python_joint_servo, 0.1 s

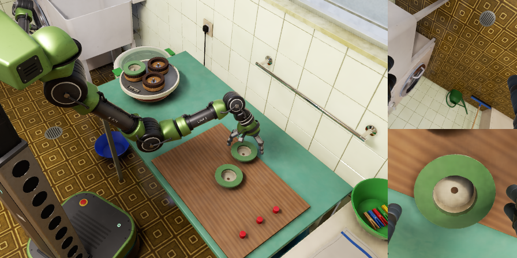R joints 40 29 79 -26 -77 -139, 518 -647 892, 1 -1 -100, -14 99 -1, 122, tips 0 -70 146, 12 69 147, -12 69 147. L joints 41 36 76 -30 -114 -46, 532 685 954, 33 34 -88, -94 6 -33, 126, tips 0 75 145, 12 -74 147, -12 -74 147. Torso joints 614. Base. Camera -372 -949 1981, 58 36 -73, 53 -85 0
right.servo_j([0.697, 0.510, 1.373, -0.458, -1.341, -2.423])
right.gripper.move(0.122)
right.move_thumb(0.000, -0.070, 0.146)
right.move_index(0.012, 0.069, 0.147)
right.move_middle(-0.012, 0.069, 0.147)
left.servo_j([0.715, 0.637, 1.331, -0.522, -1.983, -0.801])
left.gripper.move(0.126)
left.move_thumb(0.000, 0.075, 0.145)
left.move_index(0.012, -0.074, 0.147)
left.move_middle(-0.012, -0.074, 0.147)
torso.move(0.614)
base.move(0.000, 0.000, 0.000)

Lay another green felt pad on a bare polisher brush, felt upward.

right.servo_j([0.695, 0.501, 1.315, -0.467, -1.282, -2.389])
right.gripper.move(0.115)
right.move_thumb(0.000, -0.066, 0.146)
right.move_index(0.012, 0.064, 0.147)
right.move_middle(-0.012, 0.065, 0.147)
